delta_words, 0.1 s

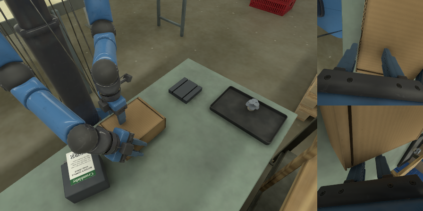R -74 599 305, 59 76 26, 34 -53 78, 26. L -170 572 428, -5 100 4, 71 7 -70, 55. Base. Camera 1476, -1 77 64, 100 2 0

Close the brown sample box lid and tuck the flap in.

R right 3 up 5 near 8 open 7 L up 12 away 1 tipaway 0 close 40 B500500500
